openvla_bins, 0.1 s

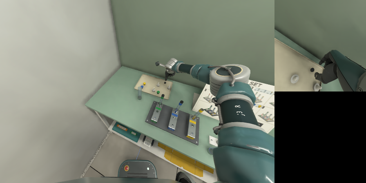R 262 -120 812, 1 65 76, 45 -68 58, 17, tips 15 25 125, 15 70 126, 6 44 74, -10 40 66, -22 39 60. Base. Camera 1477, 0 -64 -77

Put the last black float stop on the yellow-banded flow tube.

128 130 131 128 128 127 45 128 128 128 128 128 128 128 128 128 128 128 128 128 128 128 128 128 128
